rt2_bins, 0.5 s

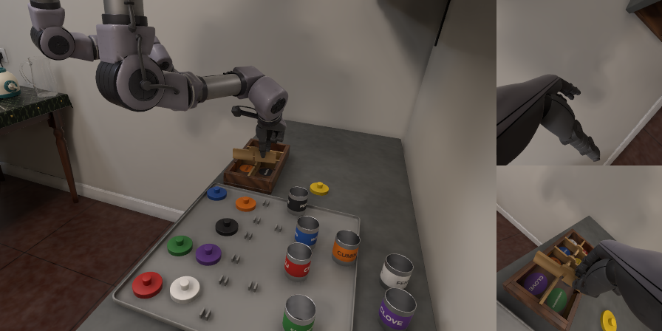R 388 -233 101, -1 0 -100, 83 56 0, 0, tips 14 41 124, 21 56 126, 5 55 125, -12 43 55, -28 40 51. L 454 350 131, 1 46 -89, -96 -25 -14, 96, tips 15 12 123, 26 -105 124, 5 -106 125, -16 -106 122, -40 -102 103. Base. Camera -246 -786 503, 64 61 -47, 71 -70 5

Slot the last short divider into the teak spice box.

0 135 133 128 128 126 121 255 128 128 128 128 128 128 128 128 128 128 128 128 128 128 128 128 128 128 128 128 128 0 128 128 128 128 128 128 128 128 128 128 128 128 128 128 128 128 128 128
